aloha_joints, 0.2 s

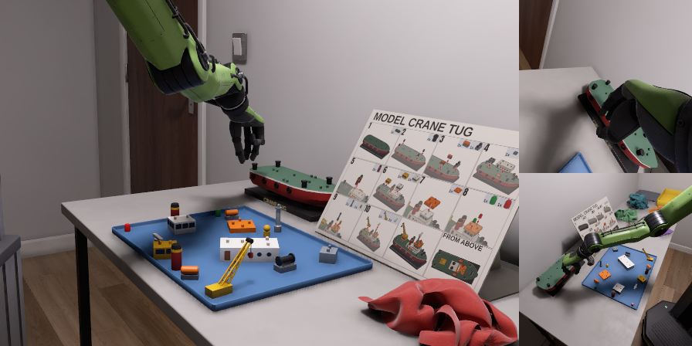R joints 33 22 52 -50 25, 638 -426 131, 2 -7 -100, 85 -53 6, 19, tips 15 29 124, 24 64 125, 6 64 125, -10 41 66. Torso joints 870. Base. Camera -745 -390 397, 97 -5 -22, -5 -100 2
[0.569, 0.383, 0.909, -0.873, 0.435, 0.20, 0.015, 0.029, 0.124, 0.024, 0.064, 0.125, 0.006, 0.064, 0.125, -0.010, 0.041, 0.066, 0.870, 0.000, 0.000, 0.000]

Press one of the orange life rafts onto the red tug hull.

[0.348, 0.457, 1.157, -0.843, 0.523, 0.20, 0.015, 0.030, 0.124, 0.023, 0.063, 0.125, 0.006, 0.064, 0.125, -0.010, 0.041, 0.066, 0.870, 0.000, 0.000, 0.001]
